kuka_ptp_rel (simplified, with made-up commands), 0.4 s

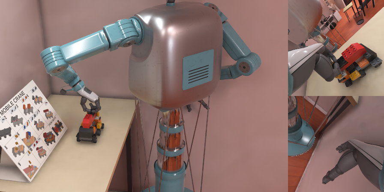R joints -50 14 -4 122 -2 -52 -10, 92 -275 -12, -28 -30 -91, 87 33 -38, 96, tips 15 -12 123, 21 106 124, 4 106 125. L joints 49 73 -88 107 -75 66 66, 224 324 102, 0 -1 -100, 71 70 -1, 0, tips 18 -37 104, 19 -54 106, 6 -43 73. Torso joints 437. Base. Camera -1194 1030 982, 72 -52 -45, -59 -81 -1

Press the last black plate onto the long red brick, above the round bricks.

R: PTP_REL {A1 0.07, A2 -0.12, A3 -0.08, A4 0.17, A5 -0.17, A6 -0.29, A7 -0.01}
L: PTP_REL {A1 -0.82, A2 -1.14, A3 -0.22, A4 -2.18, A5 -0.14, A6 -0.70, A7 -1.17}
L: SET_thumb({thumb_x 0.3, thumb_y 0.8, thumb_z 0.8})
L: SET_index({index_x 0.4, index_y -1.6, index_z 1.1})
L: SET_middle({middle_x 0.1, middle_y 0.4, middle_z -0.5})
